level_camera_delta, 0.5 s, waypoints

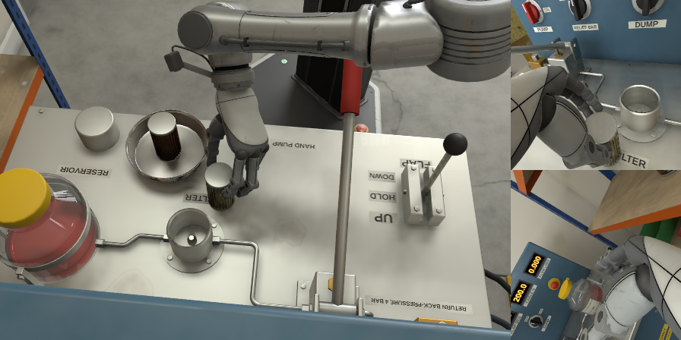R -381 534 747, 53 6 -84, -83 25 -50, 104, tips 9 -10 133, 25 112 135, 7 113 135, -11 113 131. L -49 704 400, -31 92 -25, -57 3 82, 47, tips 13 -19 134, 25 -83 136, 7 -82 136, -11 -44 71. Camera 1612, 1 86 50, 100 -1 0

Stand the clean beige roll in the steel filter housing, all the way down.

R500500500500500500500 L499503499500500500475t501490498i499511498m500510498r500500498
